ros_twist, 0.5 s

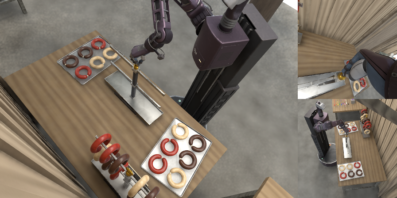R 435 -13 360, 0 0 -100, 97 -22 0, 0, tips 8 30 104, 17 32 101, 2 43 108, -11 54 105, -24 40 92. Base. Camera 651 608 1158, -24 -45 -86, -96 27 12

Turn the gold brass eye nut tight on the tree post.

twist: {linear: {x: 0.000, y: -0.004, z: 0.000}, angular: {x: 0.01, y: 0.00, z: -0.01}}
gripper: {position: 0.051}
thumb: {thumb_x: 0.006, thumb_y: -0.062, thumb_z: 0.001}
index: {index_x: 0.001, index_y: 0.061, index_z: 0.007}
middle: {middle_x: 0.003, middle_y: 0.049, middle_z: -0.003}
ring: {ring_x: 0.000, ring_y: 0.046, ring_z: -0.005}
little: {little_x: -0.001, little_y: 0.054, little_z: 0.000}
cmd_vel: {linear: {x: 0.000, y: 0.000}, angular: {z: 0.000}}
